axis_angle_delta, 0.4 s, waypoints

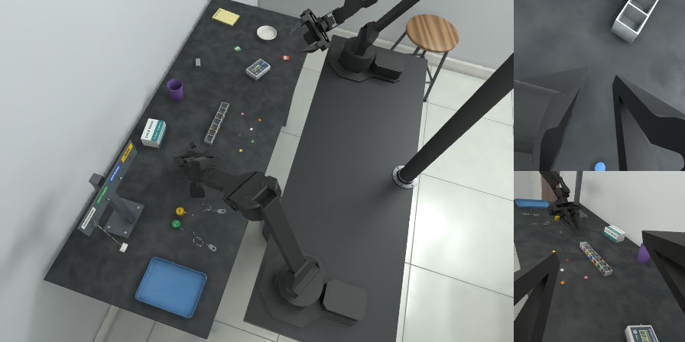R 289 -287 240, 55 83 -8, 76 -47 45, 66. L 489 151 46, 22 -64 -74, -94 -33 1, 22. Camera 180 661 1073, 9 -45 -89, -95 -31 6

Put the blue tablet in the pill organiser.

right position: 0.0 0.0 0.0
left position: -4.9 6.6 -0.6; rotation: 0.09 -0.07 0.99 2.8
